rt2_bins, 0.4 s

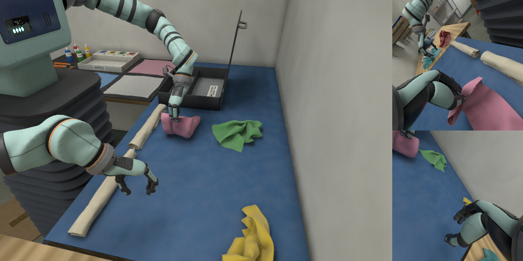R 439 -215 102, 2 1 -100, 91 42 2, 34, tips 13 16 104, 18 63 105, 4 63 105. L 420 122 94, 0 8 -100, 0 100 8, 1, tips 14 -35 103, 18 -48 104, 4 -48 104. Base. Camera 662 -528 527, -21 79 -58, 97 25 0

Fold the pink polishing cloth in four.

0 128 128 128 128 128 128 146 128 128 128 128 128 128 128 128 128 128 151 129 142 129 128 255 128 128 128 128 128 128 128 128 128 128 128 128
